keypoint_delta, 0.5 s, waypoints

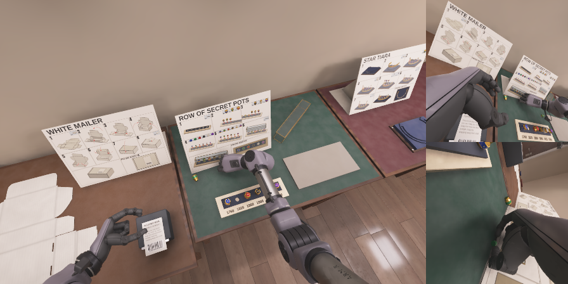R 64 870 383, -20 79 58, -94 1 -33, 10, tips 16 28 108, 22 64 109, 5 44 75, -11 40 66, -27 38 60. L -224 640 83, 83 43 35, 47 -23 -85, 48, tips 15 -16 124, 23 -78 126, 5 -78 125, -11 -40 66, -27 -37 59. Base. Head -17 60. Camera 877, 0 87 50, 100 0 0

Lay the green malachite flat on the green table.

R499502501496500499504500501t500504500i500497500m500500500r500500500l500500500 L500500500502499496498501503t500500500i500500500m500500500r500500500l500500500 B500500500
